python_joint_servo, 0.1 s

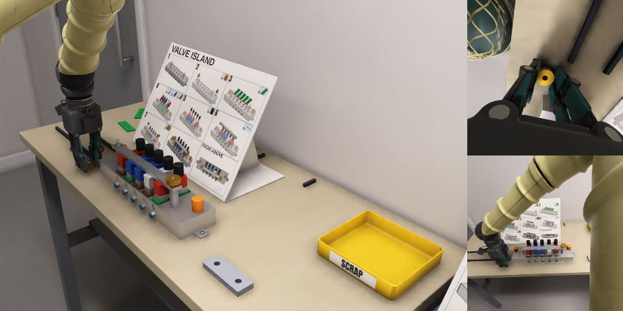R joints 121 10 53 117 -71 -51 -9, 561 98 24, 0 0 -100, 99 15 0, 25. Torso joints 605. Camera 322 -997 570, 47 76 -45, 85 -52 0
arm.servo_j([2.107, 0.174, 0.920, 2.035, -1.242, -0.892, -0.158])
arm.gripper.move(0.025)
torso.move(0.605)

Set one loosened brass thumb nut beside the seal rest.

arm.servo_j([2.106, 0.173, 0.919, 2.036, -1.244, -0.890, -0.157])
arm.gripper.move(0.044)
